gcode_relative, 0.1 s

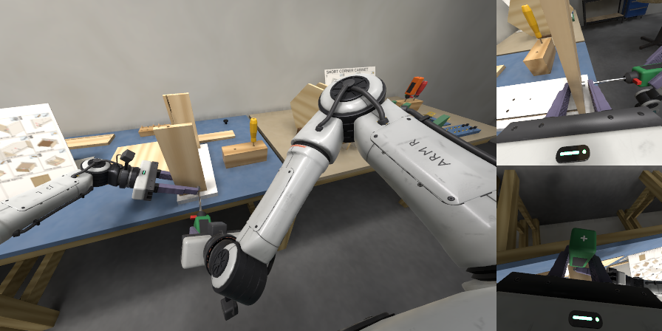R 417 23 37, 71 24 -67, 1 94 35, 42. L 589 34 51, -1 -88 -47, -100 1 0, 44. Base. Camera 152 -26 469, 73 -23 -64, -30 -95 0

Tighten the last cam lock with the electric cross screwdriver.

T1 G91 G1 X0.0 Y0.0 Z0.0 A0.0 B0.0 C0.0 S31.7
T2 G91 G1 X-0.5 Y-3.0 Z-1.7
